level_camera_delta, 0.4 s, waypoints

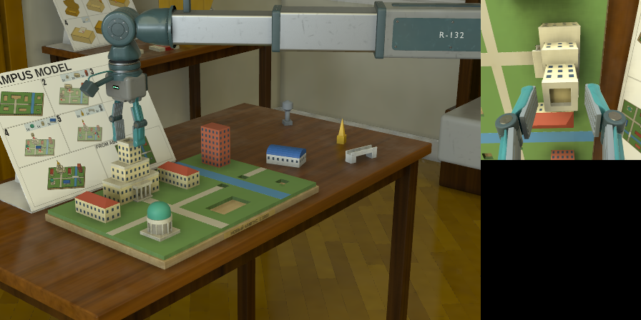R -232 494 1556, 1 100 -1, -77 1 64, 48. Base. Camera 646, 0 33 94, 100 0 0

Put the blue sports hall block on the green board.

R538475529500517500530
